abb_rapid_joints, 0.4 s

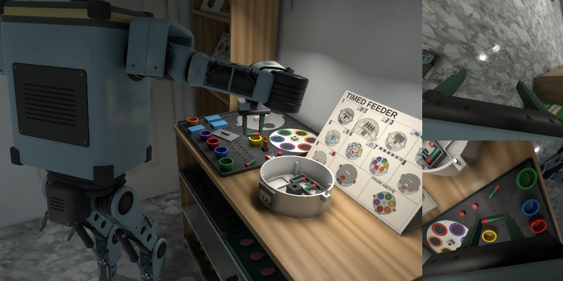R joints -10 81 8 124 74 -84 6, 300 -447 923, -2 -2 -100, -45 89 -1, 48. L joints 29 18 -119 36 -91 45 -122, -18 320 458, -62 17 -76, -26 87 41, 110. Torso joints 494. Base. Camera -744 -677 1454, 82 31 -47, 35 -94 -1
T_ROB_R: MoveAbsJ [-9.7,80.9,7.8,123.8,74.1,-83.6,6.0], vmax, fine, tool0;
T_ROB_R: g_MoveTo 48.1;
T_ROB_L: MoveAbsJ [29.5,18.3,-118.8,36.0,-91.2,45.0,-121.7], vmax, fine, tool0;
T_ROB_L: g_MoveTo 110.0;
Set_torso [494.5];
Set_base [0.0,0.0,0.0];

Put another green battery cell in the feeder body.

T_ROB_R: MoveAbsJ [-12.2,76.9,15.0,122.4,74.0,-88.6,19.2], vmax, fine, tool0;
T_ROB_R: g_MoveTo 44.1;
T_ROB_L: MoveAbsJ [29.5,18.3,-118.8,35.9,-91.2,45.0,-121.9], vmax, fine, tool0;
Set_base [0.2,0.2,0.0];
